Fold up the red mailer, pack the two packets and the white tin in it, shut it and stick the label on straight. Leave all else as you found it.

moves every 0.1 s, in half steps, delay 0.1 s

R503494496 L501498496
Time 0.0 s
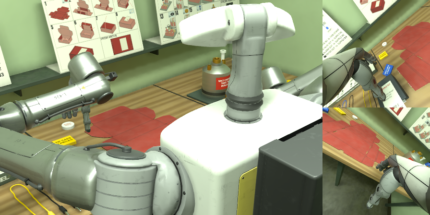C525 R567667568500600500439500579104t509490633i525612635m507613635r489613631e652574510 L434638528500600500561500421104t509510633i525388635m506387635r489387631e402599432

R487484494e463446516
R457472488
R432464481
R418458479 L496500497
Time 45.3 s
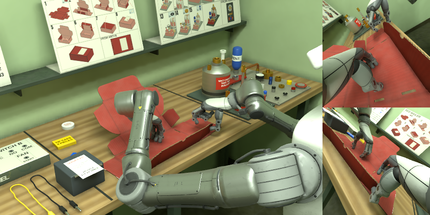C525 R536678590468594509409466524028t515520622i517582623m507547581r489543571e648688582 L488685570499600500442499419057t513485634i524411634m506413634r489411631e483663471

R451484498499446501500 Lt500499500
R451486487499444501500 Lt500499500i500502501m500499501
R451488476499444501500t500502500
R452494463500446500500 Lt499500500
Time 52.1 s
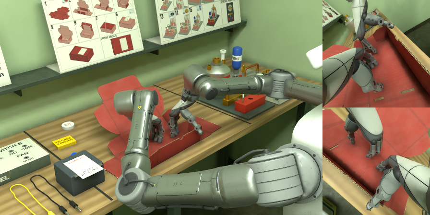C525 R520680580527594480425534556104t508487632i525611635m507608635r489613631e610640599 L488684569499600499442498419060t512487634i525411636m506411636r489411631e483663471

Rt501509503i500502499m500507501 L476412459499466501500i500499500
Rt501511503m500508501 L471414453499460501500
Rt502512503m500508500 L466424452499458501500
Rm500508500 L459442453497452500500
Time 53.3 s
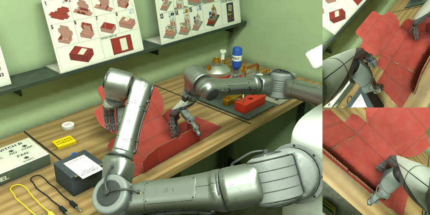C525 R520680579527594480425533557096t510496634i525608636m506609636r489613631e611640599 L462657542501600492534492406063t512489634i525410636m507410636r489409631e471654451

Rt500499499m500515498
Rt500499499m500516498
Rt500499499
Rm500517498 L501502504
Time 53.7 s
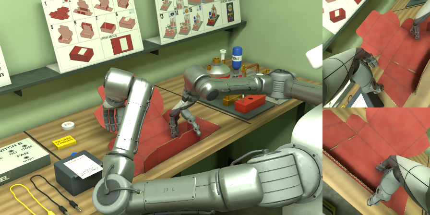C525 R520680579526595481425533557098t509495633i525608636m506609636r489613631e611640599 L462657542501600491535492407063t512489634i525410636m507410636r489409631e471654451

Rm500518498
Rm500518497
Rm500519497
R503516500m500520497 L501500501
hold
Rm501521496
Lt500502500i499497500m499504498
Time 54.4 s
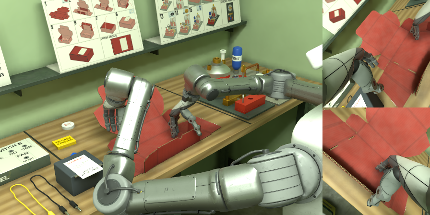C525 R520680579526595481425533557099t509494633i525608636m506609636r489613631e611640599 L462657543501600491534492407063t512489634i525410636m507410636r489409631e471654452

Rm501522496 Lt499508501i497490501m498522489r499514497
Rm501523496 Lt498515501i494485500m499538469r499538479
Rm501523495 Lt497517499i493485499m501534454r500543457
Rm501524495 Lt498512498i495489498m502518464r501528448
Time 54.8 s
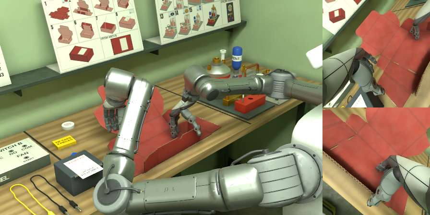C525 R520680579526594481425533557099t509494633i525608636m506610635r489613631e611640599 L462657543501600491534492407066t510501635i520396636m505443612r488440617e471654452

Lr501509465
Rm501525495 Lm500502493
Lm500500495r501500496
Rm501526494
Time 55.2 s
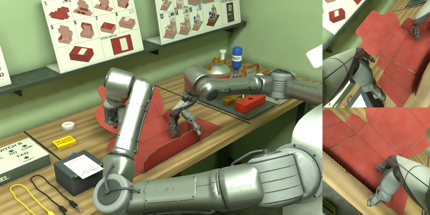C525 R520680579526594481425533557099t509494633i525608636m506610635r489613631e611640599 L462657543501600491534492407073t509510633i517389635m507454583r489457572e471654452

hold
Rt500499500
Rt500497500
hold
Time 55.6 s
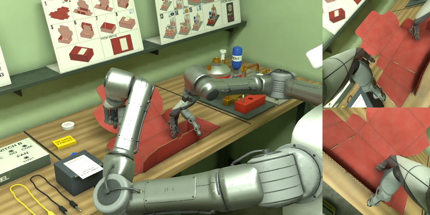C525 R520680579526595481425533557101t509493633i525608636m506614635r489613631e611640599 L462657543501600491534492407073t509510633i517389635m507453581r490457572e471654452

Rt500498499 L499502501499498499500t501496501i500502501
Rt500501500 L494512508500488500500t501493501i499505501
Rm501521496 L490524515500476500500t502490501i500508501
Rt500499501 L487532518500468500500t502490500i500509500
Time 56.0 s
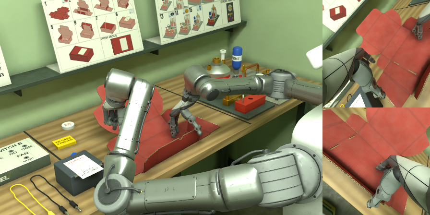C525 R520680579526595481425532558104t509491632i525608636m507614635r489613631e611640599 L461659544502600491540491409065t510504634i516393636m507453581r490457571e472655452

Rt500500501 L487534518500466500500t502490500i500510500
Rt500500501m500520496 L487534518500468500500t502490496i500510497
L487532518500468500500t502490493i500510494
Rt500503501 L487532518501468501500t503491490i500509491
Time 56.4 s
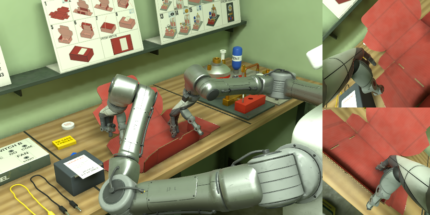C525 R520680579526595481425533557104t509488632i525608636m506614635r489613631e611640599 L458666548505600492561491422044t512490632i516408634m507453581r490457571e474658456

L487534518501468501500t502494493i500509491
Rt500503501 L487534518500466500500t501497496i500504495
Rt501504501m501519497 L487532518500468500500t501498498i500503498
L487536521500468500500i500501499
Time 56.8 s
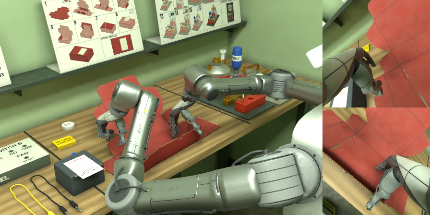C525 R520680579526595481425533557104t508488632i525608636m506614635r489613631e611640599 L456673552507600494579491439031t514482623i517417624m507453581r490457571e477661461

Rt501504501 L487542521499468501500t500498499
Rm501519496 L491550517499476501500t499499502i500503499m500500499
Rt500503501 L497552511501486501500t500493500i501509498m500500497r500499498
L510540513504508496500t500501500i500500501m500500499r500499500
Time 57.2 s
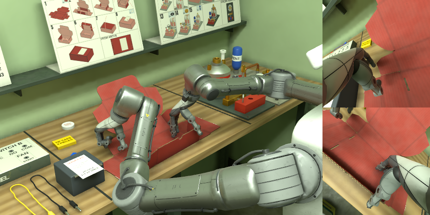C525 R520680579526595481425532557104t509491633i525608636m507613636r489613631e611640599 L453682556508600495589490456028t514481623i517420623m507453580r490457571e481664466

L520520514509528492500t500501499i499496501m500500501
Rt501504500m501518496 L528492506507540487500r500500501
L531470495504544484500
L530452493502530482500
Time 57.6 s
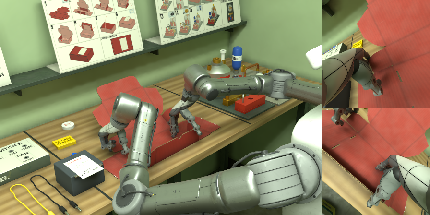C525 R520680579526595481425532558102t509493633i525608636m506614635r489613631e611640599 L458685557514599497578487439029t515480622i516417624m507453580r490456571e482668463

Rm502517496 L537450503500514483500
L548456517496498496500i500502500
Rm503516497 L558466527491488511500e510478544
L558480533493490518500i500501499
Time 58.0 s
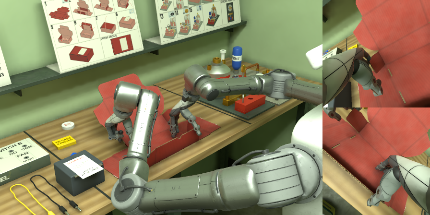C525 R520680579526595481425532558101t509494633i525608636m506615635r489613631e611640599 L467675558520598494573481434028t515480622i516418624m507453580r490456571e481664466

Rm503515497 L549496533497502520500i500501499
L537512529503522517500
Rm502515498 L527520521507542513500
Rm502514498 L515526516510552510500i500501500
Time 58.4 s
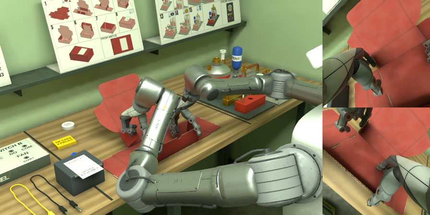C525 R520680580526595481425532558101t509494633i525608636m506615635r489613631e611640599 L476675565506600493569491429028t515480622i517419623m507453580r490456571e483663472

L508530514511554506500
L503532517508554503500
Rm502513498 L497530520506552500500
L494520514504534499500
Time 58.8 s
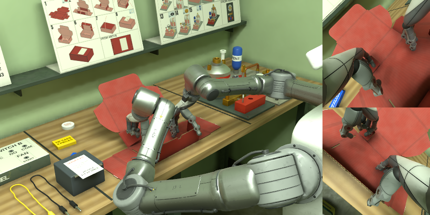C525 R520680580526595481425532558101t509494633i525608636m506615635r489613631e611640599 L477682569499600498536498407028t515480622i517420623m507453580r490456571e481666466

Rm502512499 L494506503503510500500i500499500
L497484489501482499500
Rm503512499 L496464476501460499500
L479454467504454501500
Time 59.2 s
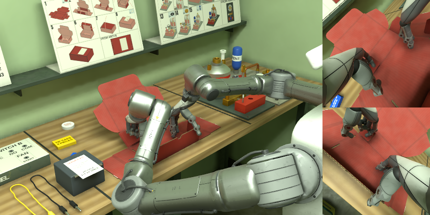C525 R520680580526595481425532558101t509494633i525608636m506614635r489613631e611640599 L477681568500600499536499407028t515480622i517419623m507453580r490456571e481666464

L456450464508460506500i500499501
Rm502511499 L437446473517476511500
L429444485521490516500e479484464
L452462494514496511500
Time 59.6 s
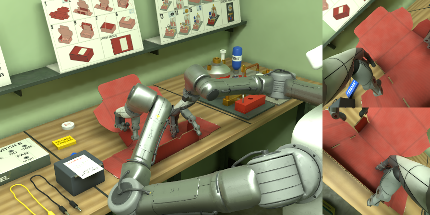C525 R520680580526595481425532558101t509494633i525608636m506614635r489613631e611640599 L466669563494599509557511418029t515480622i517418624m507453580r490456571e479665461

hold
Rm503510499 L499500499501500501500
hold
hold
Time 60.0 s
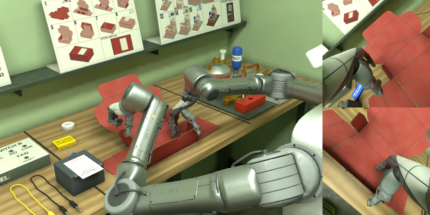C525 R520680580526595481425532558100t509494633i525608636m506614635r489613631e611640599 L462666562490599513557517420029t515480622i517418624m507453580r490456571e477663458

Rm503510500 L524502462506506503500
L549504421511510506500
L557504401513512507500
Rm502510499 L557506404513512507500
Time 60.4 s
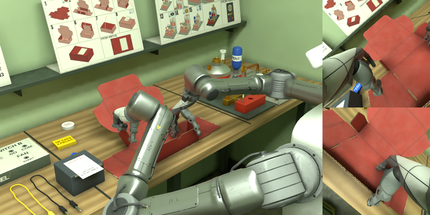C525 R520680580526595481425532558100t509494633i525608636m507614636r489613631e611640599 L468666551487597520552523418029t515480622i517418624m507453580r490456571e477668449

L557510413513514507500
L556516425511514506500
L548536458506510503500
Rm503509499 L538554493500510500500
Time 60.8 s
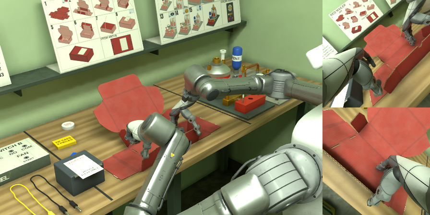C525 R520680580526595481425532558100t509494633i525608636m506614635r489613631e611640599 L480669534484594530543534416029t515480622i517418624m507453580r490456571e479678428

Rm503508499 L517548520499520499500
L494530534499530499500e490486487
L483512542500542500500
L483500545501550499500
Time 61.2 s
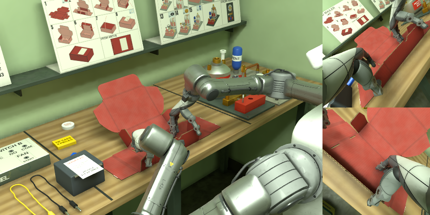C525 R520680580526595481425532558100t509494633i525608636m507613635r489613631e611640599 L483678539489594532528533410029t515480622i517418624m507453580r490456571e482681424

Rm502508499 L491494548501554499500t500499500
L501494550501556499500
Rt500497500 L514494551501558499500
Rt499496500m503508500 L525494551501558499500
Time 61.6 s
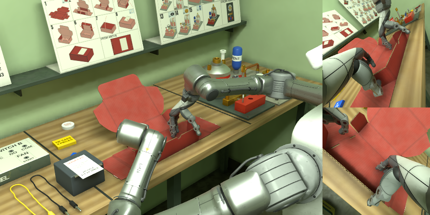C525 R519680580526595481425532558100t509494633i525608636m506613635r489613631e611640599 L482678550503594533490533406029t514481622i517418624m507453580r490456571e474668426

L539496548501556499500t501498500e488466565
L552496541501556499500
Rm503508501 L563500527501552499500i500501499
L571502515500544497500t501497499
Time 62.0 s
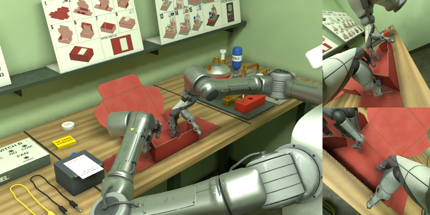C525 R519680580526595481425532558104t509490633i525609636m506613635r489613631e611640599 L492678559516594529452533419029t515481622i517418624m507453580r490456571e471660439

L566502502500532497500
L552502493500520500500
L531502492500510500500t500499500
Rm502507500 L506500497499502499500
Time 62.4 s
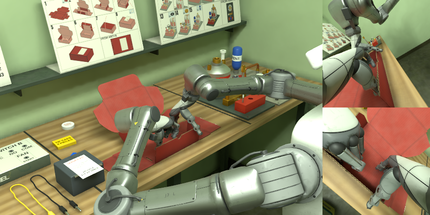C525 R520680580526595481425532558104t509489633i525609636m507613636r489613631e611640599 L505678559522594525436534431027t515479621i517419623m507453580r490456571e472660446

L467496504499490499500
L433492507500478500500t500499501
Ri500504499 L417490489500474500500
Rt500503501 L418488468500476500500t500501500
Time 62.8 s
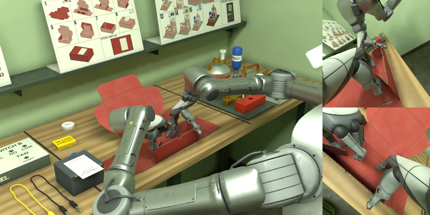C525 R520680580526595481425532558104t509489632i525609636m507613636r489613631e611640599 L496677559520594527443534425026t515478622i517419623m507453580r490456571e472659445

Rt500503500m502507499 L430478457499480499500
L441466454496482496500t500501500
Rt500503500 L449462460486476489500t500501500
L455460469478466480500
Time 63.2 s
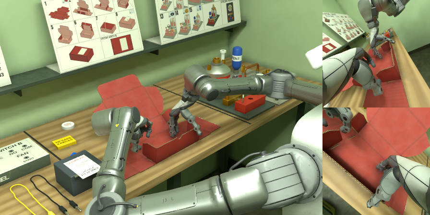C525 R519680580526595481425532558104t509491633i525612635m507613635r489613631e611640599 L481672550519594527457533416027t515479622i517419623m507453580r490456571e469656434

Rt500502500 L459458476473462476500
Rt500502501 L462460479472462477500
L463462480473462479500
Rm502507501 L462462479473460479500
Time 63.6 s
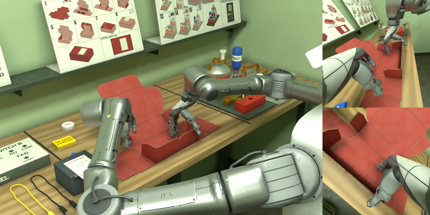C525 R519680580526595481425532558104t509492633i525612635m507613635r489613631e611640599 L472663544529594515487520403028t515480622i517419623m507453580r490456571e466647430

Rt500502500 L463464477472460477500
L466466480476464479500
L479478487485478487500
L494492497e499486501
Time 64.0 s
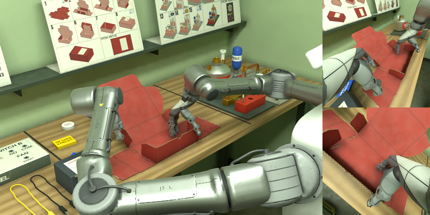C525 R519680580526595481425532558103t509493633i525612635m507613635r489613631e611640599 L465656539541591508516501401028t515480622i517419623m507453580r490456571e464638428

hold
Rm502507500
hold
Lt500501501i500497501
Lt498511507i500483503m499497511r499500505
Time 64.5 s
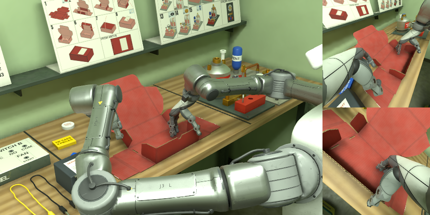C525 R519680580526595481425532558103t509493633i525612635m506613635r489613631e611640599 L464655539542591507517500402028t515480622i517419623m507453580r490456571e464636428

Lt495528509i502466499m498473534r498493525
Lt493543501i505457493m499438537r497457548
Lt494546486i507462490m501419519r498415535
Li506474489m502439500r501417509
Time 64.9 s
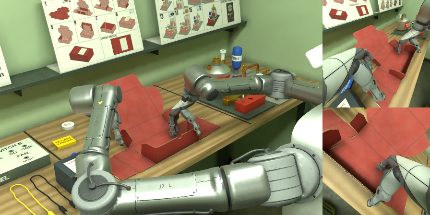C525 R519680580526595481425532558103t509493633i525612635m506613635r489613631e611640599 L464655539542591507517500402104t508517629i520377621m505408621r487431615e464636428

Lm501471493r502450490
Lm500486493r502483492
Lt500503496r501491494
hold
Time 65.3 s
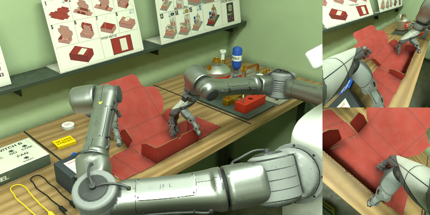C525 R519680580526595481425532558103t509493633i525612635m506613635r489613631e611640599 L464655539542591507517500402104t506538616i525358612m506360614r489361612e464636428

hold
hold
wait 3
L497508517492484483500
L494516534483468466500
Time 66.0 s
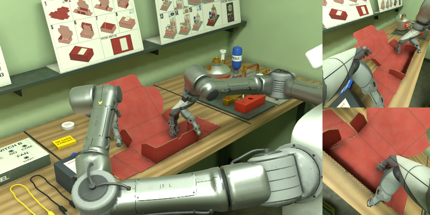C525 R519680580526595481425532558103t509493633i525612635m506613635r489613631e611640599 L464655539542591507517500402104t506539615i525358612m506357612r489357608e464636428

L495520541480462460500
L495520538482462462500
Rm502507499 L495520538482462462500
L495522538483462460500
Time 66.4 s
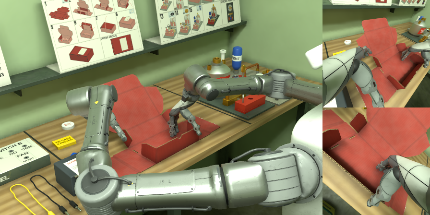C525 R519680580526595481425532558103t509493633i525612635m506613635r489613631e611640599 L464659547563577509539479410104t506539615i525358612m506357612r489357608e465637436

L497522537482464462500
L498522535482464462500
L504524535485468467500
Rm502506501 L508532534489474474500
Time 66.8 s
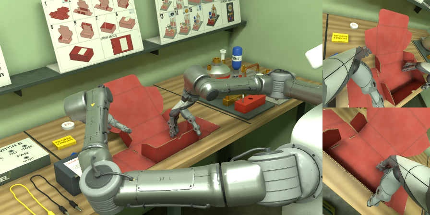C525 R519680580526595481425532558103t509493633i525612635m506613634r489613631e611640599 L464663555580557520551453428104t506539615i525358612m506357612r489357608e466640443

L518536530493486487500
L525538528
L532528530
L532518527501498501500e506508517
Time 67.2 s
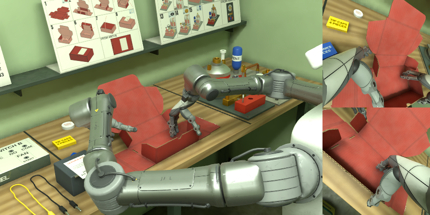C525 R519680580526595481425532558103t509493633i525612635m506613635r489613631e611640599 L467670562583548526553443438104t506539615i525358612m506357612r489357608e468644448

L537508514507496504500i501500500
L538504499510494510500i502500500r498500500
L541504485515492516500i503500501
L541502476520488517500
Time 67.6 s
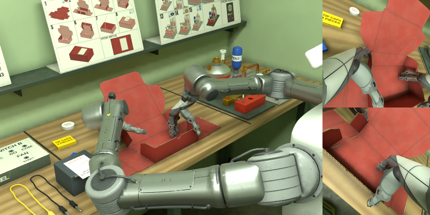C525 R519680580526595481425532558103t509493633i525612635m506613635r489613631e611640599 L474673565580551531558447438104t506539615i523357611m506357612r489357608e468646446

L544504473520486517500
L545508475518484519500i501503502
Rm503505501 L541512485518484519500i500504503
L531516495517486517500i500504503m500501501
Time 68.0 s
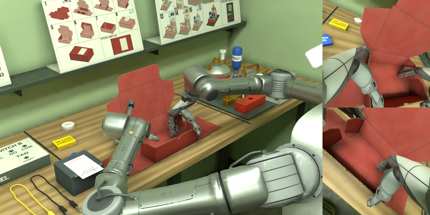C525 R519680580526595481425532558103t509493633i525612635m506613635r489613631e611640599 L482674561568557547571466439104t506539615i526355610m506356611r488357608e468653433

L521518502514488514500i500504503
L514514506511492511500i500503502r500502502
L508510506t500498502m500503502r500505505
Lt499493505i500505504m501504502r500505506
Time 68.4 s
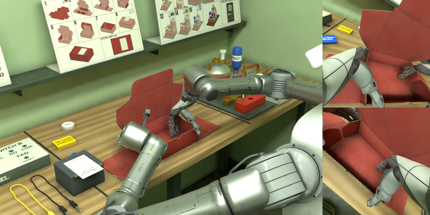C525 R519680580526595481425532558103t509493633i525612635m506613635r489613631e611640599 L486676560556558560580480444104t506540614i524356611m506355611r488357609e472663429

L501510507t499489508i500508505m501506503
L500510508t499488508
Rt500499501 L501512507t499488508
Rt499497500 L503512506t499488508i501506505m501505503r500502501
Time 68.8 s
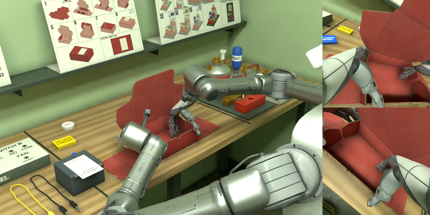C525 R519680580526595481425532558103t509494633i525612635m506613635r489613631e611640599 L485676561556558559580480444104t506539615i524360613m506357612r488362614e472663429

L503512506t498489507i501507505
Rt500498500 L504512507503500506500t498489507m501505504r500502501
L506514506t498489507i501506505m501505504r500502501
Lt498489507i501506505
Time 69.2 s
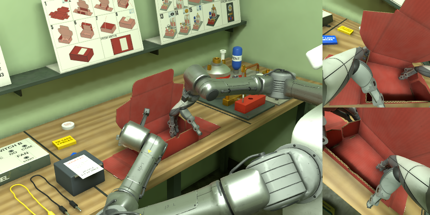C525 R519680580526595481425532558104t509490633i525612635m506613635r489613631e611640599 L485676561556558560581480444104t506536617i524362614m506359614r488364615e471662430

R506512497m503505500 Lt498489507m501505503r500501501
R507486496 Lt499493504i501504503m501504502r500501501
R509456494 Lt499497502i501502502m501503502
R504434496m500499500
